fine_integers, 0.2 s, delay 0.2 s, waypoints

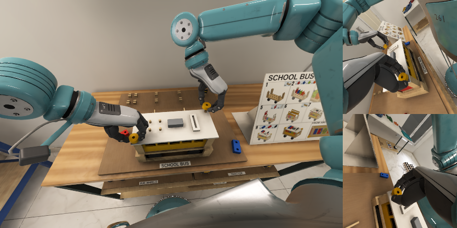R 381 -219 204, -2 -1 -100, -88 -47 2, 19, tips 15 27 124, 24 61 126, 6 62 125. L 337 38 189, 0 -3 -100, -10 99 -3, 20, tips 16 -29 124, 25 -64 125, 7 -63 125. Base. Head -16 50. Camera 151 -22 484, 62 -18 -77, -28 -96 0
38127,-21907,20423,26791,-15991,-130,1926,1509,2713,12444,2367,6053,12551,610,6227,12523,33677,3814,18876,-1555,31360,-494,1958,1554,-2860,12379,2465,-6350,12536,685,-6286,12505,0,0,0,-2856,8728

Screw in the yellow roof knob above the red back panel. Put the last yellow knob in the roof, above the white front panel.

38133,-21839,20401,26865,-15900,-180,510,1741,4657,11919,2180,5018,12179,550,5357,12227,33639,3784,18945,-1564,31324,-363,565,1650,-4465,11893,2283,-5418,12260,630,-5394,12134,39,28,0,-2832,8717
